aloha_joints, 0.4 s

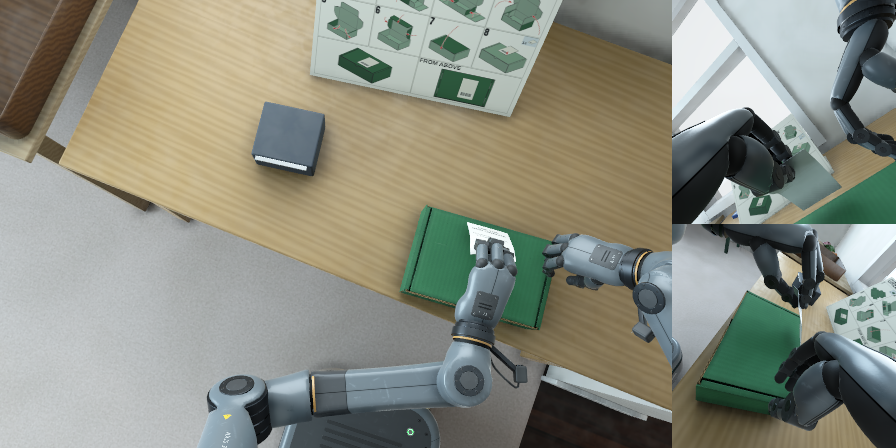R joints 45 58 -50 93 97 -63 -40, 569 -186 891, -11 -3 -99, 27 96 -6, 20, tips 17 29 123, 25 65 125, 6 65 125, -14 65 121. L joints 22 15 -63 95 -55 -70 87, 558 -52 943, 71 3 -71, -71 -3 -71, 0, tips 17 -41 123, 24 -53 125, 6 -53 125, -13 -50 120. Torso joints 685. Base. Camera 381 167 1888, 15 5 -99, 30 -95 0
[0.387, 0.265, -1.105, 1.651, -0.967, -1.229, 1.522, 0.00, 0.017, -0.041, 0.123, 0.024, -0.053, 0.125, 0.006, -0.053, 0.125, -0.013, -0.050, 0.120, 0.779, 1.014, -0.864, 1.628, 1.687, -1.108, -0.706, 0.20, 0.017, 0.029, 0.123, 0.025, 0.065, 0.125, 0.006, 0.065, 0.125, -0.014, 0.065, 0.121, 0.685, 0.000, 0.000, 0.000]

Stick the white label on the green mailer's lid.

[0.407, 0.188, -1.133, 1.590, -0.982, -1.254, 1.522, 0.00, 0.018, -0.050, 0.120, 0.023, -0.045, 0.122, 0.006, -0.049, 0.123, -0.013, -0.050, 0.120, 0.810, 0.982, -0.892, 1.598, 1.667, -1.141, -0.708, 0.21, 0.017, 0.029, 0.123, 0.025, 0.065, 0.125, 0.006, 0.065, 0.125, -0.015, 0.065, 0.121, 0.685, 0.000, 0.000, 0.000]
